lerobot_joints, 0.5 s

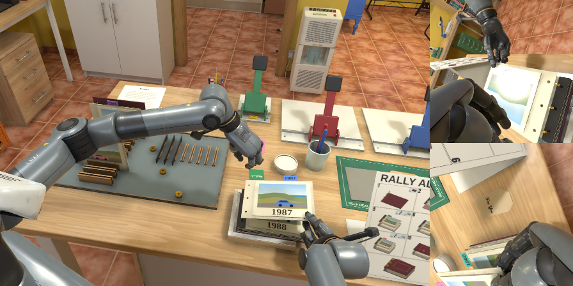R joints 18 89 -27 117 90 -32 159, 621 -296 133, 70 71 -8, 8 -19 -98, 0, tips 16 39 123, 24 55 124, 6 54 124, -14 43 56. L joints 85 31 -59 77 90 -67 -42, 658 -73 209, 35 7 -94, 9 99 11, 13, tips 16 -32 124, 25 -61 125, 6 -61 125, -13 -40 67. Torso joints 555. Base. Camera 12 -329 870, 66 37 -65, 50 -86 3
{"right_j1.pos": 17.8, "right_j2.pos": 88.5, "right_j3.pos": -27.5, "right_j4.pos": 116.9, "right_j5.pos": 89.6, "right_j6.pos": -31.8, "right_j7.pos": 158.8, "right_grip.pos": 0, "right_thumb_x.pos": 16.3, "right_thumb_y.pos": 39.4, "right_thumb_z.pos": 123.0, "right_index_x.pos": 24.2, "right_index_y.pos": 54.8, "right_index_z.pos": 124.2, "right_middle_x.pos": 5.6, "right_middle_y.pos": 54.2, "right_middle_z.pos": 124.2, "right_ring_x.pos": -13.6, "right_ring_y.pos": 42.9, "right_ring_z.pos": 56.1, "left_j1.pos": 85.1, "left_j2.pos": 31.5, "left_j3.pos": -59.3, "left_j4.pos": 77.1, "left_j5.pos": 90.4, "left_j6.pos": -67.1, "left_j7.pos": -41.6, "left_grip.pos": 13, "left_thumb_x.pos": 16.4, "left_thumb_y.pos": -31.8, "left_thumb_z.pos": 124.0, "left_index_x.pos": 24.8, "left_index_y.pos": -61.3, "left_index_z.pos": 125.1, "left_middle_x.pos": 5.6, "left_middle_y.pos": -61.2, "left_middle_z.pos": 124.7, "left_ring_x.pos": -13.1, "left_ring_y.pos": -40.1, "left_ring_z.pos": 66.6, "t1.pos": 554.7, "forward.pos": 0.0, "left.pos": 0.0, "turn_left.pos": 0.0}

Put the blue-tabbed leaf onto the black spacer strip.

{"right_j1.pos": 16.6, "right_j2.pos": 87.8, "right_j3.pos": -28.8, "right_j4.pos": 117.9, "right_j5.pos": 85.1, "right_j6.pos": -29.5, "right_j7.pos": 161.5, "right_grip.pos": 0, "right_thumb_x.pos": 21.2, "right_thumb_y.pos": 70.0, "right_thumb_z.pos": 107.2, "right_index_x.pos": 23.2, "right_index_y.pos": 38.0, "right_index_z.pos": 116.3, "right_middle_x.pos": 5.6, "right_middle_y.pos": 38.6, "right_middle_z.pos": 115.4, "right_ring_x.pos": -13.4, "right_ring_y.pos": 42.4, "right_ring_z.pos": 56.4, "left_j1.pos": 85.1, "left_j2.pos": 31.5, "left_j3.pos": -59.3, "left_j4.pos": 77.1, "left_j5.pos": 90.4, "left_j6.pos": -67.1, "left_j7.pos": -41.6, "left_grip.pos": 14, "left_thumb_x.pos": 16.5, "left_thumb_y.pos": -31.8, "left_thumb_z.pos": 124.1, "left_index_x.pos": 24.4, "left_index_y.pos": -61.4, "left_index_z.pos": 125.1, "left_middle_x.pos": 5.6, "left_middle_y.pos": -61.1, "left_middle_z.pos": 124.8, "left_ring_x.pos": -13.3, "left_ring_y.pos": -40.1, "left_ring_z.pos": 66.7, "t1.pos": 554.7, "forward.pos": -0.1, "left.pos": 0.0, "turn_left.pos": 0.0}
